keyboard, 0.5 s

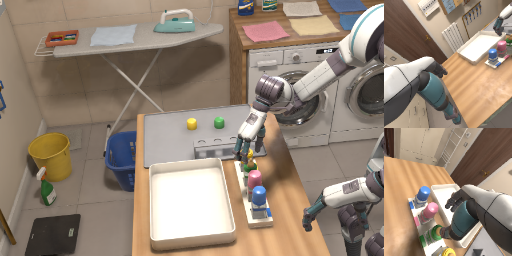R 150 1069 1244, -2 100 0, -73 -1 -68, 60, tips 21 18 153, 34 98 154, 9 98 154. L 323 918 771, 0 100 0, 99 0 -13, 119, tips 21 14 152, 30 -130 154, 6 -130 154. Base. Camera 1268, -4 60 80, 100 6 0

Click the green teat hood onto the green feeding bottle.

R> a26 f16 w116 e3
